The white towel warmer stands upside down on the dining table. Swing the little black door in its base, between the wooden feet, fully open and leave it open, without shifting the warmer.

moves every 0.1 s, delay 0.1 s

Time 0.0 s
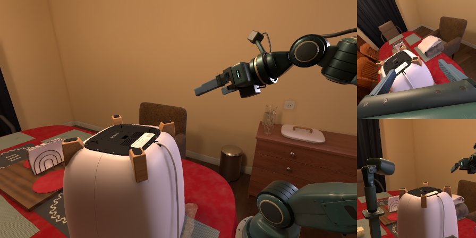C521 R524526374437545563574512566110

hold
R498499501498500500500
R495498503496501501500
R489497507492502502500
R482496511488503504500
R476496514484503504500
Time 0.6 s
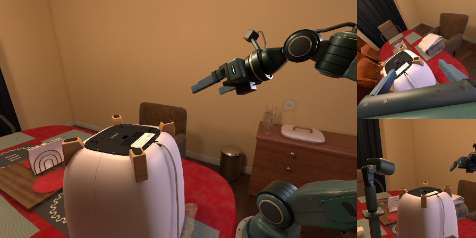C521 R521525375437549561575518564110

R473496514482503504500
R470497514481504504500
R466499514481506503500
R463502513481506502500
R460504512481507502500
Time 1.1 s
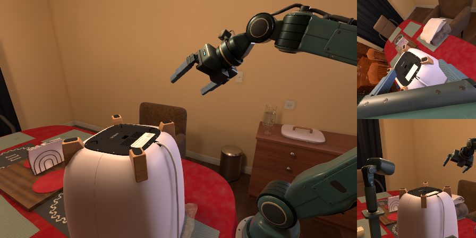C521 R507524383438562548578540549110

R459507512480508502500
R456509510481508501500
R455513508481508499500
R453515506482509498500
R452519503482510498500
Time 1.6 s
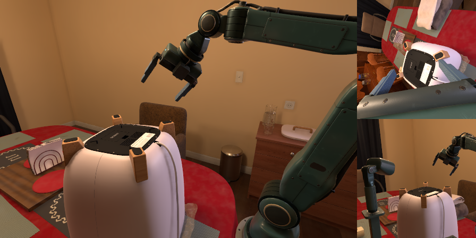C521 R485528388443575533582553521110

R451522500483511498500
R450525498483511497500
R449528495484511496500
R451530493485511495500
R456530491487511495500
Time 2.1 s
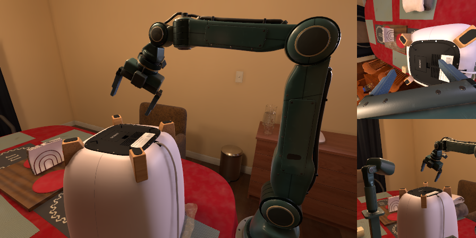C521 R461540388452586520586550490110

R465526491489509496500
R477518493493506497500
R487510495496504498500
R493505498
R496503499
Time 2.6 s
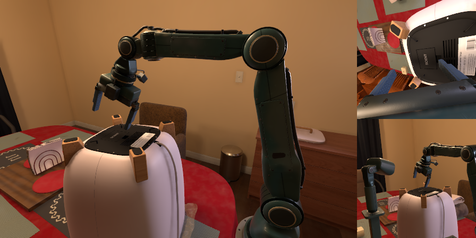C521 R448550384460591513586542472110

hold
hold
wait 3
R500507500
R499514500
R498517500
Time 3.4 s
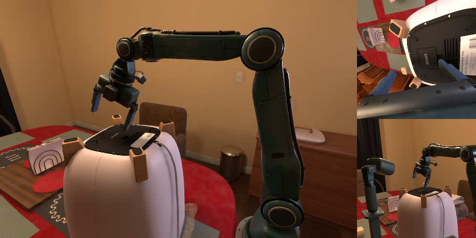C521 R447551384460591513586542472110

R497514500
R497511501
R498509501
R498507501
R498506501
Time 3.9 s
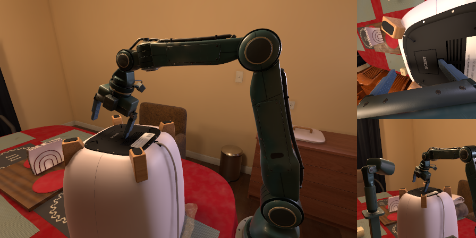C521 R446558384460591513586542472110

R497504501
R497502501
R497500501
R498498501
R498496501
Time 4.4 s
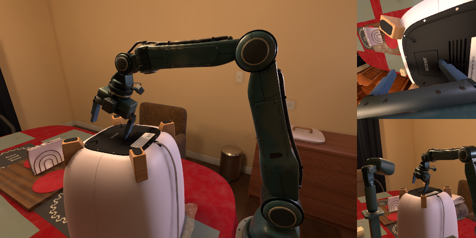C521 R445560385460591513586542472110

R498494501
R497492501500500501500
R497490501
R495489501
R494488502501500502500
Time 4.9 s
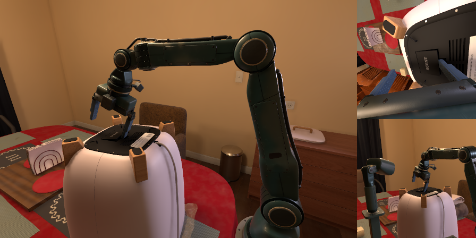C521 R444557385461591513587541472110

R491486502501500504500
R488485503501500505500
R484485505501500505500
R481486506502500505500
R480488507502500505500
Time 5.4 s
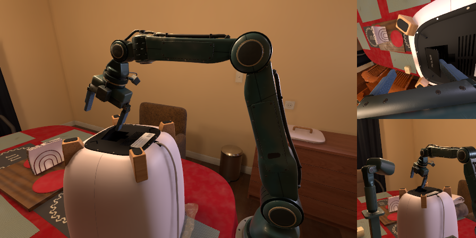C521 R440550386456589514584546473110

R480491506502500505500
R482495506501500504500
R486497504
R490500503
R494500502
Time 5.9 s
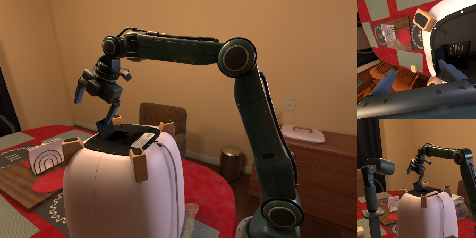C521 R431546389450585516581552474110

hold
hold
hold
R504497499
R509492497
R516483495
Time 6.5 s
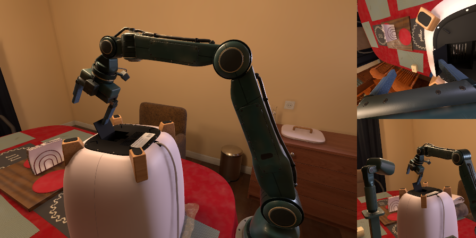C521 R430546390450585516581552474110

R521477493500500499500
R526471492
R528468491
R527469492499500499500
R524473493
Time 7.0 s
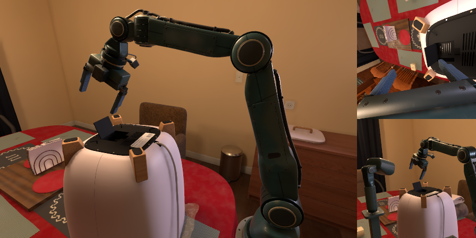C521 R440534386451585516581552474110

R517480495500500498500
R511487497
hold
hold
R500500500
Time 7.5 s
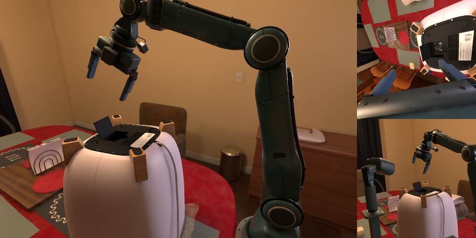C521 R448525384452586516582550474110

hold
hold
hold
hold
hold
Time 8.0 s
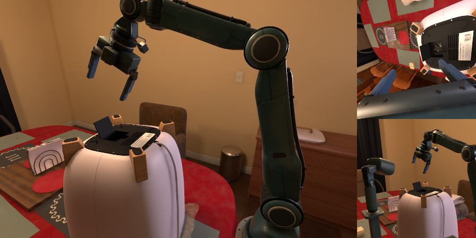C521 R448525384452586516582550474110

hold
hold
hold
hold
hold
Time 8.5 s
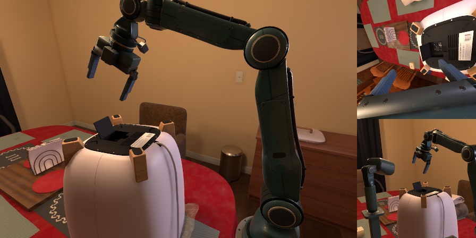C521 R448525384452586516582550474110

done
